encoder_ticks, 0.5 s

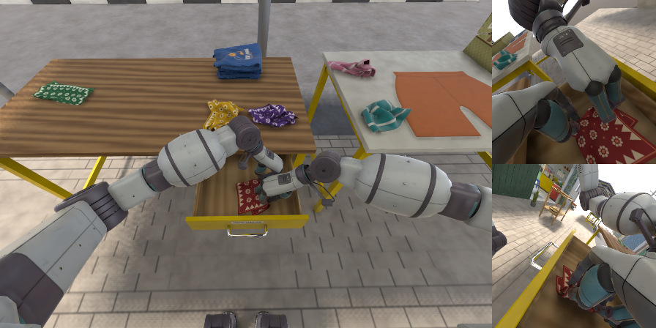R joints 69 57 -78 116 88 -38 -49, 490 -82 739, 3 17 -98, -1 98 17, 0, tips 22 51 151, 30 70 154, 6 69 153. L joints 67 25 -63 101 61 -74 -28, 579 -70 736, -3 17 -99, -1 99 17, 0, tips 23 -54 151, 31 -71 154, 6 -66 152. Torso joints 459. Base. Head 0 56. Camera 198 0 1405, 56 0 -83, 0 -100 0
2835,2694,1160,3373,3055,1611,1486,0,22,51,151,30,70,154,6,69,153,2805,2330,1329,3192,2748,1202,1734,0,23,-54,151,31,-71,154,6,-66,152,459,0,0,2048,2048,2684

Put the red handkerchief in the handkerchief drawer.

2825,2703,1163,3364,3074,1614,1456,0,24,71,143,29,54,148,7,63,150,2806,2314,1321,3177,2735,1203,1738,0,24,-73,143,29,-54,147,6,-63,150,459,0,0,2048,2048,2684
